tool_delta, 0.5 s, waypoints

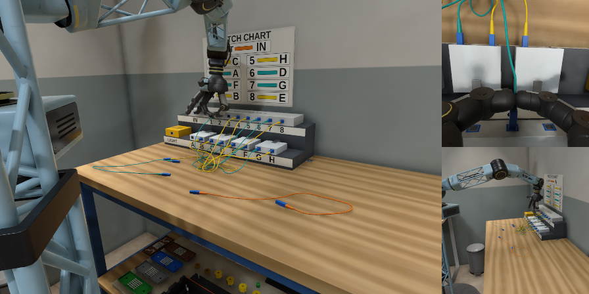R -43 201 1159, -12 99 -5, -78 -7 63, 0, tips 0 -12 158, 30 117 163, 0 9 160, -30 117 164. Base. Camera 347, -1 28 96, 100 4 0

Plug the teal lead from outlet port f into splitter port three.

R518489499500500500501t500518488i500485510m500473480r500489507 B500500500
